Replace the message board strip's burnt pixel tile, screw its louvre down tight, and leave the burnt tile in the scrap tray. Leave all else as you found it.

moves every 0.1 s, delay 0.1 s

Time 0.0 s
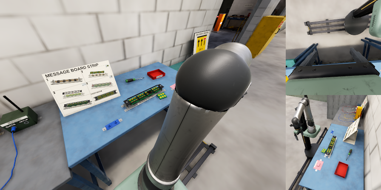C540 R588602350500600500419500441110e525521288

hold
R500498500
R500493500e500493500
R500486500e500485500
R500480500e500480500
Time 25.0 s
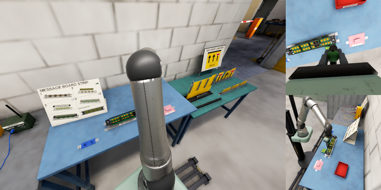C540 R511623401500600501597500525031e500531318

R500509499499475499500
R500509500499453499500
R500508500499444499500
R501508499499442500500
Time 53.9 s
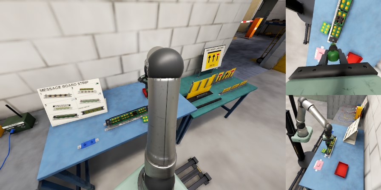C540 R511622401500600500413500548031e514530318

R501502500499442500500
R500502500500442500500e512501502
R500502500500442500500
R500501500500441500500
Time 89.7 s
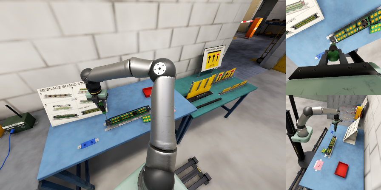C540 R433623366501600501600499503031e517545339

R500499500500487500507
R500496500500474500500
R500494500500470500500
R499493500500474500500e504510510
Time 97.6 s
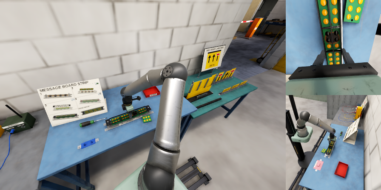C540 R472664383500600500542500409055e531550342

R500486500
R500487500
R500492500
hold
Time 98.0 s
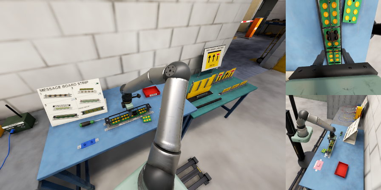C540 R472658383500600500542500409055e532548340

hold
hold
R501500514
R501500528
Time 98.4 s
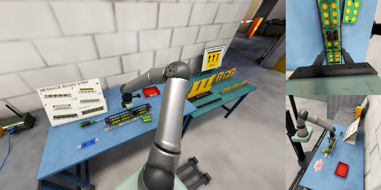C540 R472658386500600500542500409055e532549342

R502500535
R502500537500501500500
R502500538
R502501538
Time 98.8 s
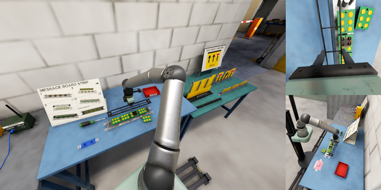C540 R473659402500600499541499409055e532557348

R502505536
R502513531
R501522519e498522515
R501528507
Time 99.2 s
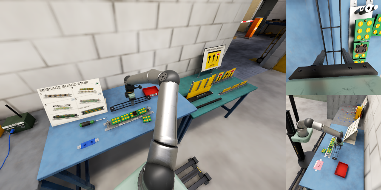C540 R474664415500600499541499409055e530567356

R500527502
R499521500
R500514500
R501511499
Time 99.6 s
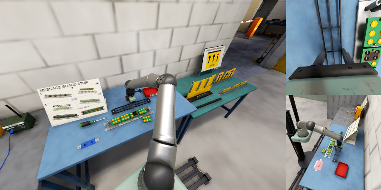C540 R474674415500600500542499409055e529572359

R500506500
R500501500500500500517
hold
hold
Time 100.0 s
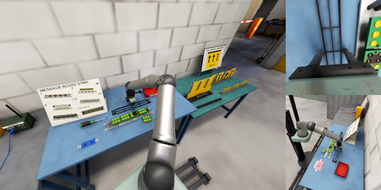C540 R474676415500600499541499409072e529572359

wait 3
R500487500
R500473499
R501463494501500498500
R503462488502500496500e501472483
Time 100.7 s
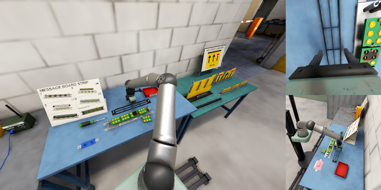C540 R474668415501600500541500409072e529566355

R506472474504500492500e497468478
R509485462506500488500e489464474
R510493457506500486500e483465474
R510497457506500486500e480471476
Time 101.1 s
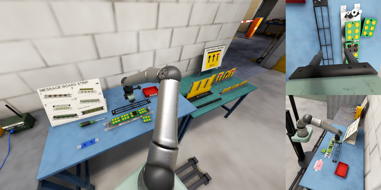C540 R477657402515599507541501409072e525550345

R509499464505500488500e482479481
R506499473504499491500e486486487
R503499486502500495500
R501500496
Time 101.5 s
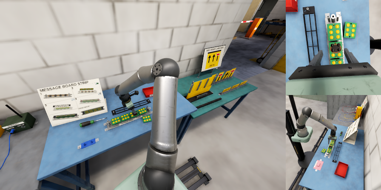C540 R480657387530594515542501409072e519544338

hold
hold
R500510500
R500519500499499499500
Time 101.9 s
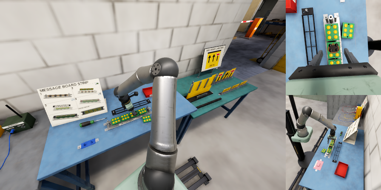C540 R481657387531594514542500409072e519545339

R499521500
R500518500
R500515499
R500512500
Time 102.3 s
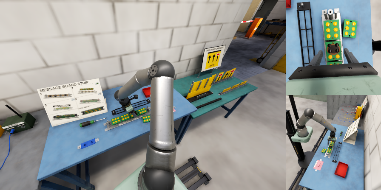C540 R481666387532594514542499409072e517549344

R500506500
hold
hold
R500500500500500500460
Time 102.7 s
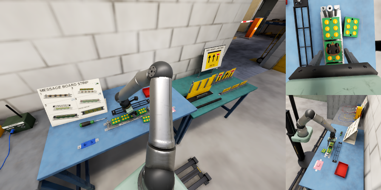C540 R481668387531594514542499409072e517550345

R500500500500500500460
R500500500500500500460
R500500500500500500490
R500500500500500500490
R500500500500500500490
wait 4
R500492500
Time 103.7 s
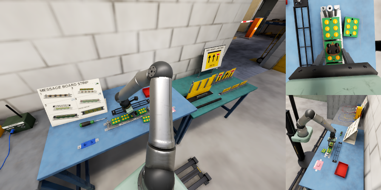C540 R481668387531594514542499409055e517550345

R500483500
R501474502
R503469507500499500500e509488486
R510477522500497500500e513497495
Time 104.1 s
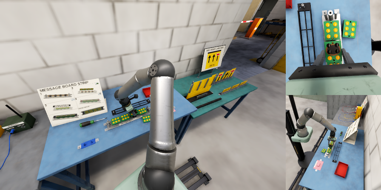C540 R481660388531594514543499410055e519545339

R518491538500495500500e515508507
R521499547499493500500
R522502547500493501500
R522503547501493501500
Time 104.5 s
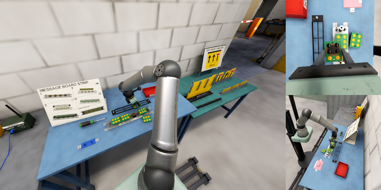C540 R489655405530594515550498414055e525550344

R522503547501493500500
R522503547500493500500
R521503547500492500500e511525517
R521504547501492500500e510527517
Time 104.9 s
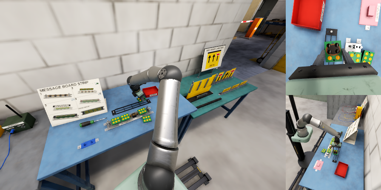C540 R499657426527595518559498419055e530560351

R522504548501493500500e506528517
R522503548501493499500e503529517
R521503547501493499500e500532518
R520503547501493500500
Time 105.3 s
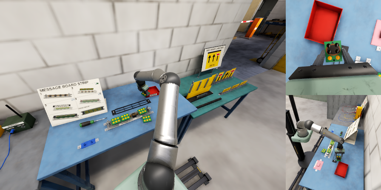C540 R509658447526594521568498427055e532574359

R520502546501493500500
R517502539501494500500
R512502529501495499500
R505501516
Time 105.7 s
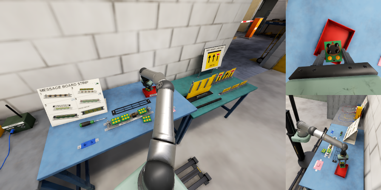C540 R517659465523594523574498433055e527589366

R501500506
hold
hold
R498513497501500501500
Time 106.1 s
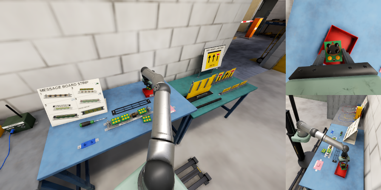C540 R518660468524594525575498434055e526590366

R497526495
R498528497
R499524500
R500519500
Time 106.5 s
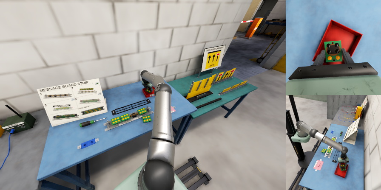C540 R518669466523594525575499434055e528593367

R500513500
R500506500
R499502500500500500513
R500500500
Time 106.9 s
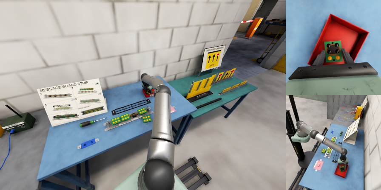C540 R517674466523594525575500434056e528595367

R500500500
hold
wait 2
R500486500e503495498
R500472499
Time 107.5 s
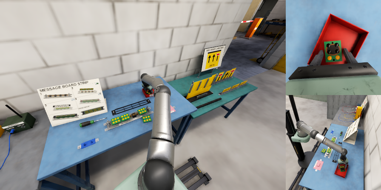C540 R517672466523594525575499434068e528594367

R499464491500502501500
R498464481500503503504
R497476468500505505500
R495492456500508506500
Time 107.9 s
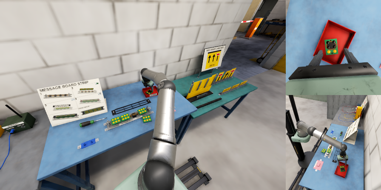C540 R516658458520595525572503431072e534579361

R494501451499509507500e525465476
R494502450499509507500e523470476
R495503451499509507500
R494503451499509507500
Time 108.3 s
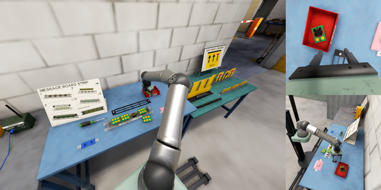C540 R514658436514596523562510422072e543564350

R494503451498509507500
R494503451498509507500
R493502451498509507500
R493502450498509507500
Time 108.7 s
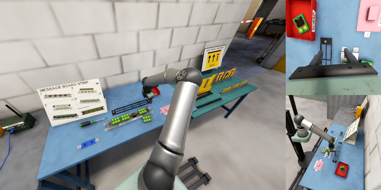C540 R511659415507598520549514414072e546552339

R494503450498509506500e505479475
R494502451498509506500
R494502452498509507500
R494502453497509506500
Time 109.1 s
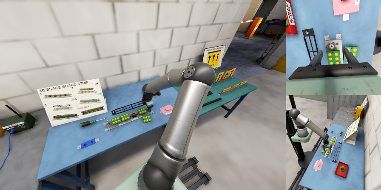C540 R508660393500598517535516408072e547542327

R495502461497508505500
R496502471498506504500
R498501484
hold
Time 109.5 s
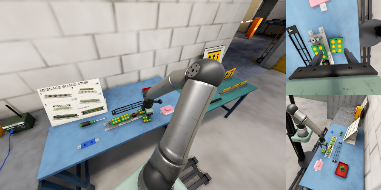C540 R507661379496599515526516405072e545537320

hold
hold
R502503499500500500493
R505506498
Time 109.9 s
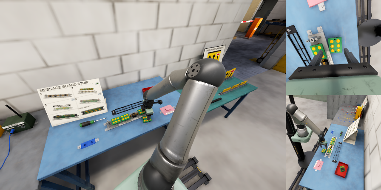C540 R507662379496599515526515405065e545537320

R506507498
R506508498
R503512500500499501500
R501516501
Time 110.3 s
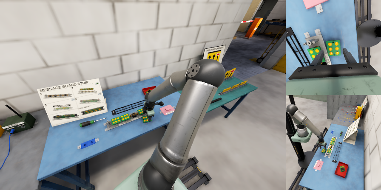C540 R509666379495599515526516405065e547539322

R500518502500500500500
R499517503e499510515
R500515503
R501512501
